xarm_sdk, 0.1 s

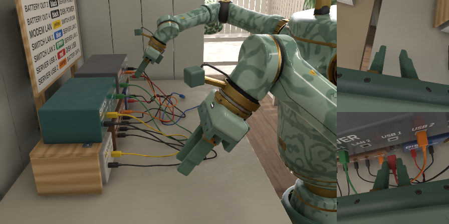R 623 -319 995, 57 1 -82, 1 -100 -1, 16. L 481 402 1042, 58 0 -81, 1 -100 0, 29. Base. Camera 506 859 1324, 0 -92 -39, -100 1 -2
right.set_servo_cartesian([622.6, -318.7, 994.6, -179.4, -34.7, 0.2])
right.set_gripper_position(122)
left.set_servo_cartesian([480.8, 402.0, 1041.9, 179.7, -35.8, 0.5])
left.set_gripper_position(222)
base.move(0.0, 0.0, 0.0)

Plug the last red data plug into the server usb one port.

right.set_servo_cartesian([636.0, -328.2, 994.0, -179.3, -34.7, 0.1])
right.set_gripper_position(2)
left.set_servo_cartesian([480.9, 402.0, 1041.7, 179.7, -35.8, 0.5])
base.move(0.2, 0.0, 0.0)
